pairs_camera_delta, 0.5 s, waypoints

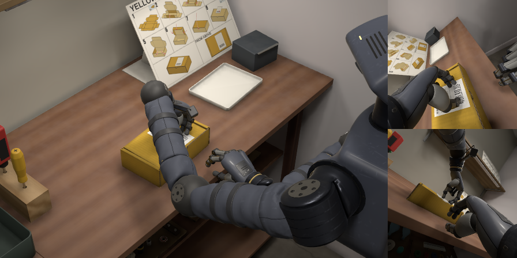R 56 108 1717, -50 11 86, -40 -91 -12, 16, tips 15 31 124, 24 62 126, 6 63 126, -10 40 67, -21 39 60. L -39 16 1761, -4 78 62, -51 52 -69, 34, tips 15 -22 124, 24 -71 125, 6 -71 125, -10 -40 66, -22 -39 60. Base. Camera 1227, 1 -76 -64

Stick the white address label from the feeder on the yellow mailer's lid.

R: position x=+8 y=-8 z=-2 rotation rx=+0.0 ry=+0.0 rz=-0.1 grip=+11 thumb thumb_x=+0 thumb_y=-8 thumb_z=+0 index index_x=+0 index_y=+8 index_z=+0 middle middle_x=+0 middle_y=+7 middle_z=+0 ring ring_x=+0 ring_y=+0 ring_z=-1 little little_x=+0 little_y=+1 little_z=+0 | L: position x=-7 y=-1 z=-6 rotation rx=-0.4 ry=-0.4 rz=+0.2 grip=+2 thumb thumb_x=+1 thumb_y=+0 thumb_z=+0 index index_x=+0 index_y=-3 index_z=+1 middle middle_x=+1 middle_y=-3 middle_z=+2 ring ring_x=+0 ring_y=+0 ring_z=+0 little little_x=+0 little_y=+0 little_z=+0 | base forward=+0 left=+0 turn_left=+0.0
